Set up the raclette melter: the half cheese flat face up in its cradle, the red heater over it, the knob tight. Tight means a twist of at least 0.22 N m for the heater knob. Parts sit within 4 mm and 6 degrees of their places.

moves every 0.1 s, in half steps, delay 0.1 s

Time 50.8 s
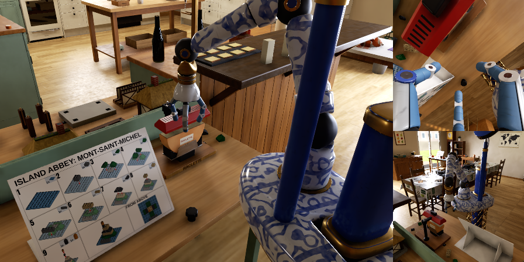C530 R493632489501600502584500446077t500453646i540523646m459523646e563532475

R507552404498472499500
R508556408498472499500
R509560411497474501500
R509562411497474501500
R508566412497472501500
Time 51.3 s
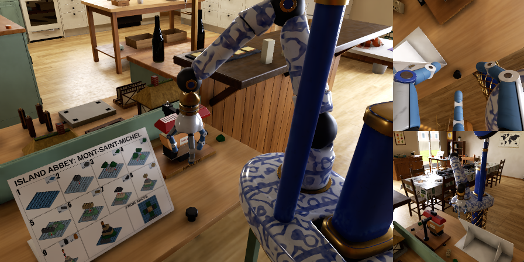C530 R495647464501600501595500469078t500453646i540523646m459523646e558532472

R508572419498472499500
R507576425498474499500
R506582433499476502500
R507588442499476502500
R505580461499482502500
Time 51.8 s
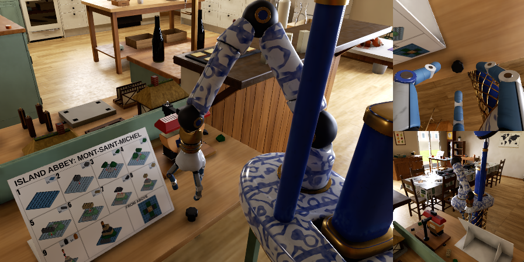C530 R497668444501600501600499493078t500453646i540523646m459523646e541540471

R504564480499488502500
R503534493
R501510498
hold
hold
hold
